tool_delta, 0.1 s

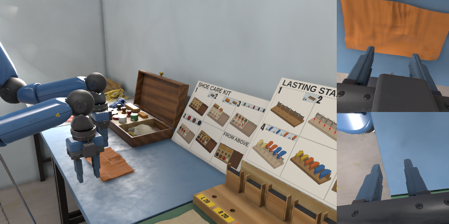R -240 449 769, 1 100 1, 84 -1 55, 39. L -258 448 1022, 0 100 0, 51 0 -86, 63. Base. Camera 548, 0 31 95, 100 0 0

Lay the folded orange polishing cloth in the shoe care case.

R498499500500500500500 L502502499499499496500 B500500500
